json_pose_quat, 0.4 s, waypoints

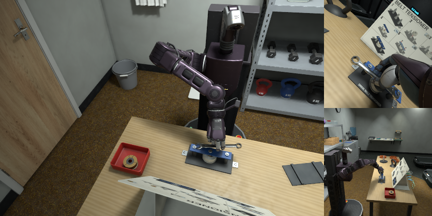R 512 50 77, 2 11 -99, 98 17 4, 8, tips 13 29 104, 21 50 106, 4 50 105, -9 36 47, -18 35 42. Base. Camera 1013 40 771, -65 -28 -71, -32 95 -8
{"arm": {"position": [0.512, 0.050, 0.077], "rotation": [0.027, -0.642, -0.765, -0.049], "gripper": 0.008, "thumb": [0.013, 0.029, 0.104], "index": [0.021, 0.050, 0.106], "middle": [0.004, 0.050, 0.105], "ring": [-0.009, 0.036, 0.047], "little": [-0.018, 0.035, 0.042]}, "base": [0.000, 0.000, 0.000]}

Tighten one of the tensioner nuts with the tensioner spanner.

{"arm": {"position": [0.509, 0.056, 0.078], "gripper": 0.000, "thumb": [0.015, 0.048, 0.097], "index": [0.019, 0.041, 0.103], "middle": [0.004, 0.041, 0.100]}}
